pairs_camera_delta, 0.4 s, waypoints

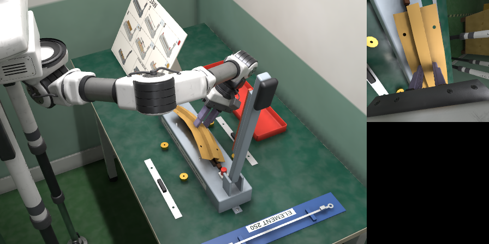R 56 6 1361, -52 77 37, -74 -20 -64, 24. Base. Camera 1055, -3 -73 -69

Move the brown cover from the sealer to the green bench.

position x=-8 y=-32 z=-32 rotation rx=+11.7 ry=+16.5 rz=-18.2 grip=-7
